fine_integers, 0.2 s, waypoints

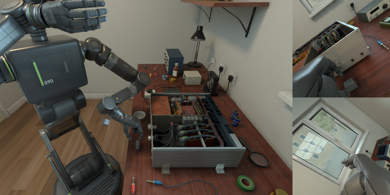R 387 74 664, 30 95 9, 96 -30 -2, 96, tips 15 -12 123, 21 106 124, 4 106 125, -13 107 122, -28 104 102. L 390 184 74, 18 4 -98, -72 -67 -16, 20, tips 15 -22 124, 15 -71 125, 7 -43 74, -10 -40 66, -21 -39 59. Camera 842 -183 684, -60 59 -54, 71 71 -1
38704,7437,66382,-13606,-9769,-14597,9600,1495,-1202,12307,2112,10563,12425,395,10631,12533,-1254,10667,12163,-2814,10435,10223,39028,18355,7409,-27643,12181,-2278,1987,1517,-2231,12433,1511,-7119,12501,670,-4317,7391,-988,-4021,6612,-2140,-3934,5934

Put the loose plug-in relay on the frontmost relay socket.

38647,7509,66391,-13578,-9768,-14616,9600,1492,-1200,12307,2113,10562,12425,393,10631,12533,-1256,10666,12164,-2815,10434,10224,39874,18499,4968,-27643,12174,-2283,1242,1529,-2882,12385,1520,-6609,12455,662,-4309,7310,-1005,-4023,6529,-2128,-3935,5836
